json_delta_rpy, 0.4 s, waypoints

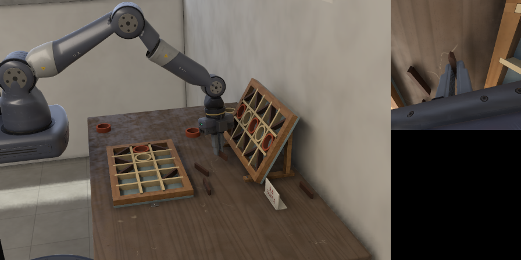R 660 -85 41, 4 -14 -99, 96 29 0, 7. Base. Camera 283 -1470 755, 19 89 -41, 98 -22 -2

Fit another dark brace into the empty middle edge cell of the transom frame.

{"arm": {"position": {"x": -153.8, "y": -5.6, "z": 18.6}, "rotation": {"roll": 0.1, "pitch": -0.1, "yaw": 23.3}, "grip": 0.00}, "base": {"forward": 0.0, "left": -0.1, "turn_left": 0.0}}
